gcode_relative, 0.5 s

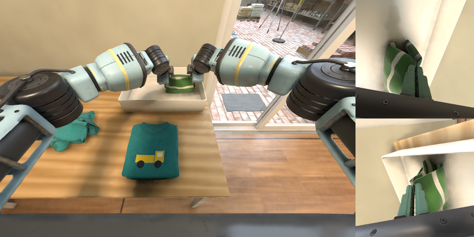R 782 -78 917, 69 9 -71, -72 0 -70, 5. L 778 55 913, 69 -10 -71, 72 -1 70, 3. Base. Head 0 50. Camera 209 0 1249, 64 0 -76, 0 -100 0

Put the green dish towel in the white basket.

T1 G91 G1 X-30.6 Y-0.2 Z-29.5 A0.0 B8.7 C-0.1 S6.7
T2 G91 G1 X-31.6 Y1.1 Z-28.8 A-0.1 B9.2 C-0.3 S0.0
